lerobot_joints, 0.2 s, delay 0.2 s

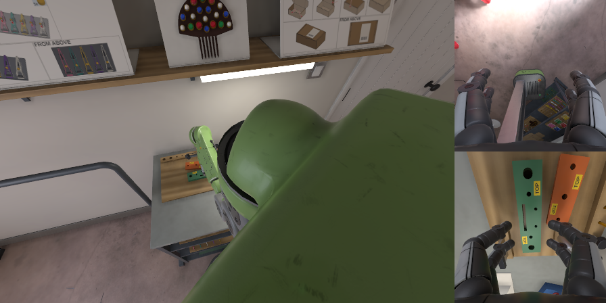R joints 36 6 13 88 127 137 138, 411 -438 898, -1 -1 -100, 69 -72 0, 59, tips 18 -38 147, 18 37 147, -18 37 147, -18 -37 147. L joints 95 -29 91 53 65 -154 145, 47 571 1059, 0 -1 -100, 100 -9 0, 126, tips 18 74 147, 18 -74 147, -18 -74 147, -18 74 147. Torso joints 822. Base. Head -60 52. Camera 69 -65 1662, 31 -54 -78, -87 -50 0
{"right_j1.pos": 35.6, "right_j2.pos": 6.4, "right_j3.pos": 12.6, "right_j4.pos": 88.3, "right_j5.pos": 127.4, "right_j6.pos": 137.1, "right_j7.pos": 138.3, "right_grip.pos": 47, "right_thumb_x.pos": 18.2, "right_thumb_y.pos": -37.7, "right_thumb_z.pos": 146.8, "right_index_x.pos": 18.4, "right_index_y.pos": 37.5, "right_index_z.pos": 146.6, "right_middle_x.pos": -18.4, "right_middle_y.pos": 37.3, "right_middle_z.pos": 146.7, "right_ring_x.pos": -18.4, "right_ring_y.pos": -36.9, "right_ring_z.pos": 146.6, "left_j1.pos": 95.0, "left_j2.pos": -29.2, "left_j3.pos": 91.4, "left_j4.pos": 52.6, "left_j5.pos": 65.1, "left_j6.pos": -154.1, "left_j7.pos": 145.0, "left_grip.pos": 100, "left_thumb_x.pos": 18.4, "left_thumb_y.pos": 74.0, "left_thumb_z.pos": 146.6, "left_index_x.pos": 18.4, "left_index_y.pos": -74.1, "left_index_z.pos": 146.5, "left_middle_x.pos": -18.4, "left_middle_y.pos": -74.1, "left_middle_z.pos": 146.5, "left_ring_x.pos": -18.4, "left_ring_y.pos": 74.1, "left_ring_z.pos": 146.5, "t1.pos": 821.8, "forward.pos": 0.0, "left.pos": 0.0, "turn_left.pos": 0.0, "pan.pos": -60.1, "tilt.pos": 51.6}

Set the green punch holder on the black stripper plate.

{"right_j1.pos": 34.8, "right_j2.pos": 6.9, "right_j3.pos": 9.4, "right_j4.pos": 87.3, "right_j5.pos": 132.6, "right_j6.pos": 130.5, "right_j7.pos": 142.8, "right_grip.pos": 47, "right_thumb_x.pos": 18.2, "right_thumb_y.pos": -37.9, "right_thumb_z.pos": 146.8, "right_index_x.pos": 18.4, "right_index_y.pos": 37.1, "right_index_z.pos": 146.5, "right_middle_x.pos": -18.4, "right_middle_y.pos": 37.7, "right_middle_z.pos": 146.7, "right_ring_x.pos": -18.4, "right_ring_y.pos": -37.2, "right_ring_z.pos": 146.6, "left_j1.pos": 95.0, "left_j2.pos": -29.1, "left_j3.pos": 91.4, "left_j4.pos": 52.6, "left_j5.pos": 65.1, "left_j6.pos": -154.1, "left_j7.pos": 145.0, "left_grip.pos": 100, "left_thumb_x.pos": 18.4, "left_thumb_y.pos": 74.0, "left_thumb_z.pos": 146.6, "left_index_x.pos": 18.4, "left_index_y.pos": -74.1, "left_index_z.pos": 146.5, "left_middle_x.pos": -18.4, "left_middle_y.pos": -74.1, "left_middle_z.pos": 146.5, "left_ring_x.pos": -18.4, "left_ring_y.pos": 74.1, "left_ring_z.pos": 146.5, "t1.pos": 821.9, "forward.pos": 0.2, "left.pos": 0.1, "turn_left.pos": 0.0, "pan.pos": -60.2, "tilt.pos": 51.6}
